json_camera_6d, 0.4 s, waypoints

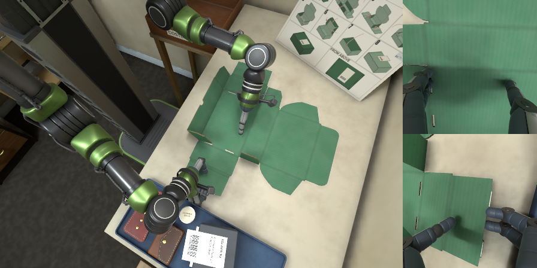R 12 159 685, 44 16 89, -16 98 -10, 47, tips 0 -31 130, 12 34 131, -12 31 130. L 179 -72 756, 19 40 90, -46 84 -28, 126, tips 0 75 146, 12 -74 147, -12 -75 146. Base. Camera 706, -9 -37 -93
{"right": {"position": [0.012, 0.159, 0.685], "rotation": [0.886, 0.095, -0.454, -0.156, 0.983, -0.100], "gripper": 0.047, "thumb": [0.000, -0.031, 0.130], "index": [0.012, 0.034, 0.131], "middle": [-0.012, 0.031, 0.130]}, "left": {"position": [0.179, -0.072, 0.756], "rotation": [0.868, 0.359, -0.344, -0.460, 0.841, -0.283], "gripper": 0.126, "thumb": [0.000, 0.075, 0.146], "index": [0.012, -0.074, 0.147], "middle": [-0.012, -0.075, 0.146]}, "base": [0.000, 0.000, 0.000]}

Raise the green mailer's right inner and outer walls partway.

{"right": {"position": [0.023, 0.151, 0.678], "rotation": [0.798, 0.321, -0.510, -0.319, 0.943, 0.094], "gripper": 0.033, "thumb": [0.000, -0.031, 0.129], "index": [0.012, 0.028, 0.130], "middle": [-0.012, 0.031, 0.132]}, "left": {"position": [0.176, -0.068, 0.769], "rotation": [0.865, 0.370, -0.338, -0.469, 0.835, -0.287], "gripper": 0.117, "thumb": [0.000, 0.071, 0.147], "index": [0.012, -0.074, 0.147], "middle": [-0.012, -0.052, 0.153]}, "base": [0.000, 0.000, 0.000]}
